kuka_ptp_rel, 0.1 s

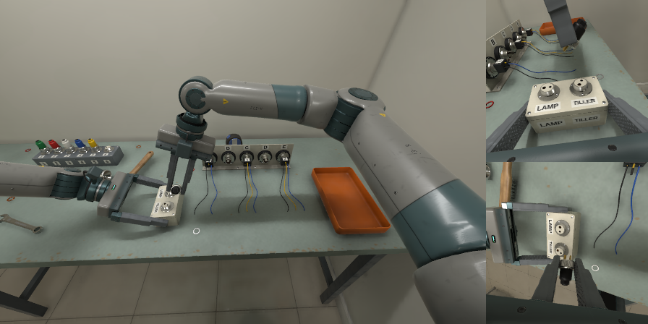R joints 92 10 -83 97 -76 76 91, 500 146 922, -18 35 -92, -9 -94 -34, 27. L joints -65 126 27 109 13 38 -129, 517 199 828, 1 -88 -47, -100 -1 0, 120. Torso joints 589. Base. Head -5 41. Camera 139 -5 1322, 75 -7 -66, -9 -100 0

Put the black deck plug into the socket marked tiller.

R: PTP_REL {A1 -0.70, A2 -0.47, A3 0.28, A4 -2.09, A5 2.13, A6 0.47, A7 0.97}
R: GRIP(0.2)
L: GRIP(109.6)
